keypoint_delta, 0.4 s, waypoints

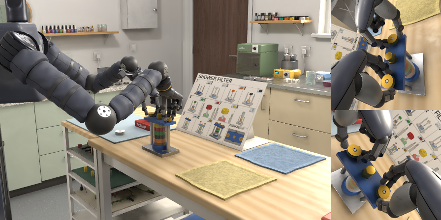R 4 366 1431, -1 100 -1, 46 1 89, 29, tips 14 25 124, 24 69 125, 6 68 124, -10 40 62, -22 39 56. L -64 368 1518, -1 100 1, -93 -1 38, 26, tips 15 -26 123, 24 -67 125, 6 -67 124, -10 -40 61, -21 -40 55. Base. Camera 1370, 0 23 97, 100 2 0

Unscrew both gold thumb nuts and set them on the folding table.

R499500501493501533513500468t502513497i499494499m500495499r500500501l501500500 L500500503534500505472499489t502484496i499507498m500507498r500499501l501500501 B500500500
